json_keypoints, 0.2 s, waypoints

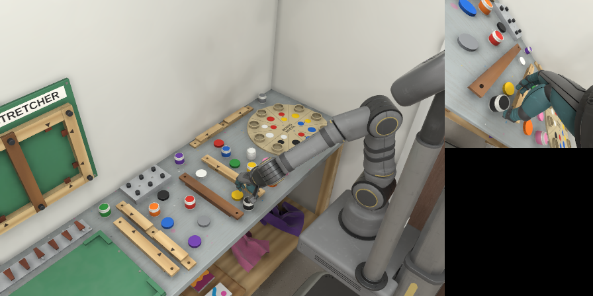R 364 216 62, -1 -18 -98, 100 -5 0, 50, tips 13 8 105, 18 71 105, 3 70 105. Base. Camera -206 893 1019, 54 -53 -65, -71 -70 -1
{"arm": {"points": [365.3, 237.2, 180.0, 329.4, 217.5, 61.9, 398.9, 213.9, 61.9], "thumb": [12.9, 8.3, 104.7], "index": [17.8, 70.7, 105.4], "middle": [3.5, 70.4, 104.8]}, "base": [0.0, 0.0, 0.000]}

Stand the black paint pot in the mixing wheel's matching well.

{"arm": {"points": [364.9, 238.8, 165.8, 328.6, 219.7, 47.8, 398.2, 216.0, 47.6], "thumb": [13.1, 7.9, 104.7], "index": [17.7, 70.9, 105.4], "middle": [3.5, 70.6, 104.8]}}
